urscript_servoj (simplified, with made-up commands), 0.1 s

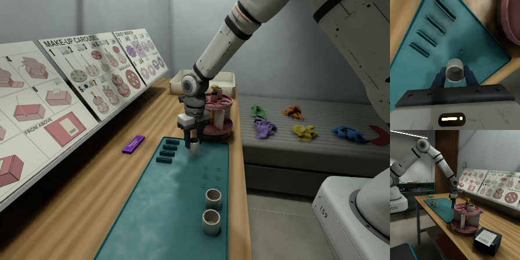R joints 36 41 101 0 38 14, 505 -322 80, 0 0 -100, -77 -64 0, 43. Torso joints 502. Camera 469 288 483, 5 -87 -50, -100 -7 2
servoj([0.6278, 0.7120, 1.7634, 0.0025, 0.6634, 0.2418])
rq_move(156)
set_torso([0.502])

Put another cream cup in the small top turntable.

servoj([0.6502, 0.6824, 1.6539, 0.0022, 0.8050, 0.2200])
rq_move(179)
